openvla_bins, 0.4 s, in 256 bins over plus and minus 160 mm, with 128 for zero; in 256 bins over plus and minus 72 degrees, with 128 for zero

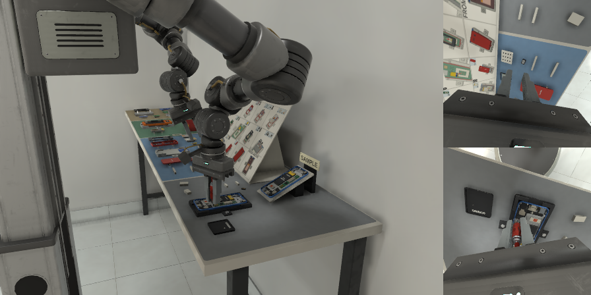R -23 138 894, 1 96 29, -75 -19 64, 15. L -94 -43 1179, 32 85 41, -90 41 -14, 22. Base. Camera 430, 0 -96 -29

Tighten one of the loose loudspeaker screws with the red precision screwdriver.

128 127 128 128 46 103 1 128 128 128 128 128 128 51 128 128 128
